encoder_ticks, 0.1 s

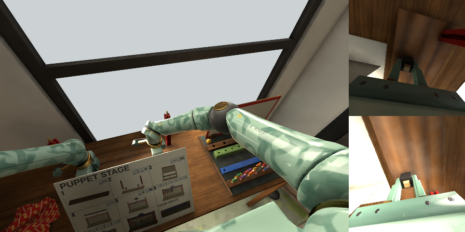R joints 73 7 -113 62 -116 70 -49, 471 -50 57, 0 0 -100, 100 1 0, 29. L joints 81 32 -125 77 103 -56 -25, 466 242 56, 0 0 -100, 100 2 0, 29. Torso joints 486. Base. Camera 105 -25 688, 69 -22 -69, -31 -95 0
2877,2126,765,2755,728,2841,1492,29,2964,2409,631,2923,3224,1407,1763,29,486,0,0,2048

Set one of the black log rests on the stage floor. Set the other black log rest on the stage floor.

2876,2124,765,2751,729,2841,1490,54,2963,2410,631,2924,3223,1408,1763,54,486,0,0,2048
